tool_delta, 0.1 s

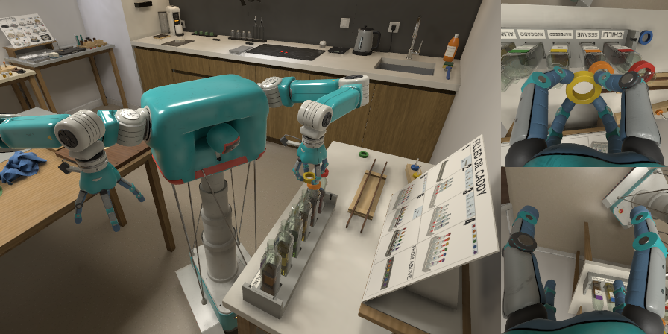R -350 487 540, 0 100 0, 87 0 50, 126, tips 0 -73 123, 72 0 123, 0 72 123, -72 0 123. L 175 539 735, 6 99 12, -28 -9 95, 37, tips 0 24 123, 26 0 123, 0 -26 123, -24 0 123. Base. Camera 1627, -1 57 82, 100 2 0

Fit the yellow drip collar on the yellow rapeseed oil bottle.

R500500500i500500500r500500500 L521473503501500502485t500490496i486500495m500515494r515500494 B500500500
